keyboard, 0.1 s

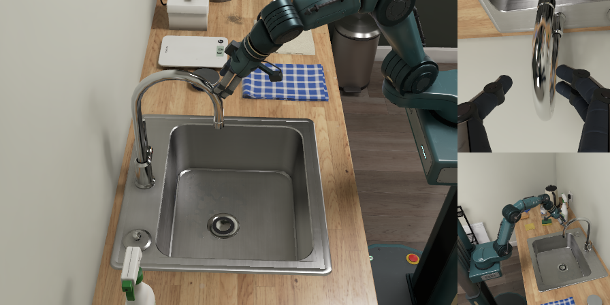R -2 784 1020, -50 83 25, -20 17 -97, 43, tips 0 -29 122, 10 28 123, -10 29 123. Camera 2031, 1 70 71, 100 -2 0

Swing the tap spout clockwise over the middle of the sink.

> d16 r8 z27
